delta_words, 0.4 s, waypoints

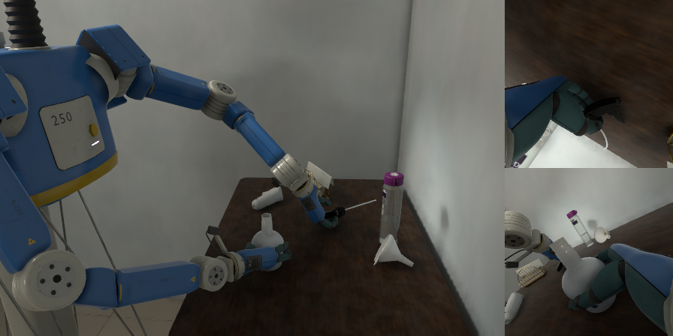R 17 563 916, 18 29 94, 98 0 -19, 75, tips 16 3 126, 22 95 127, 5 90 127. L 214 566 1108, 66 41 64, -16 -75 64, 34, tips 14 -23 125, 21 -71 125, 4 -71 125. Camera 612, -1 35 94, 100 4 0

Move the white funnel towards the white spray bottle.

R down 2 tipaway 0 close 15t501543496i500477501m500481497 L left 10 up 49 near 36 tipnear 5 tipright 1 close 1t500500500i501500500m500500500
